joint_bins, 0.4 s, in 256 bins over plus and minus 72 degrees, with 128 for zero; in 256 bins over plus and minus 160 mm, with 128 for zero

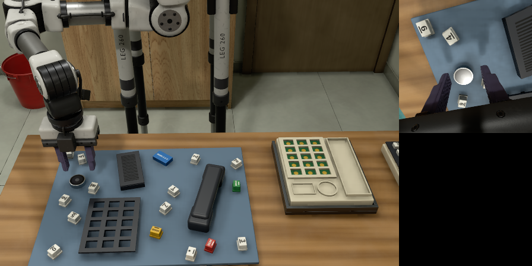R joints 85 94 -86 116 -84 92 -149, 633 -197 54, -1 0 -100, 0 100 1, 48. Torso joints 572. Base. Camera 1336 57 725, -77 2 -64, 2 100 0

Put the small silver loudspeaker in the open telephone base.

128 128 128 128 128 127 139 110 128 128 128 128
